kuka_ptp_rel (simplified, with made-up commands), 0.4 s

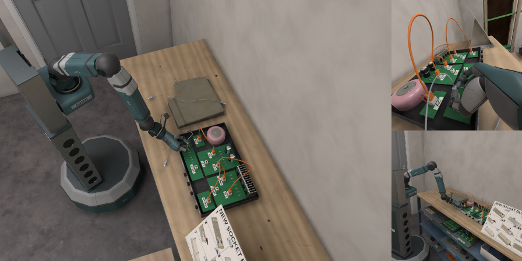R joints 68 57 108 -46 67, 338 -577 41, 74 -33 -59, -42 -91 -2, 2, tips 18 34 106, 19 57 108, 7 45 62. Torso joints 649. Base. Camera -188 -1208 1410, 37 41 -83, 74 -67 0

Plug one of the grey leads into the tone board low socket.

PTP_REL {A1 -0.17, A2 0.83, A3 -0.30, A4 -0.75, A5 -0.12}
GRIP(0.0)
SET_thumb({thumb_x 0.7, thumb_y 2.1, thumb_z -1.5})
SET_index({index_x -0.2, index_y -2.0, index_z -0.8})
